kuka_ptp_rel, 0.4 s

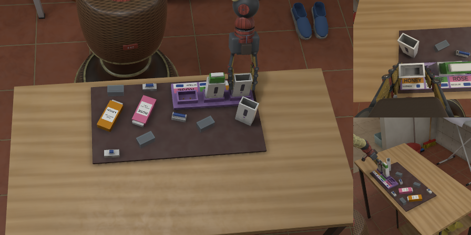R joints -37 1 50 78 -32 35 68, 602 323 924, 45 -5 -89, -12 -99 -1, 58. Torso joints 134. Camera 1551 -171 2442, -49 14 -86, 21 98 4

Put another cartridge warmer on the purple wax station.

PTP_REL {A1 0.00, A2 0.42, A3 0.37, A4 -0.20, A5 -0.44, A6 -0.47, A7 0.53}
GRIP(48.9)
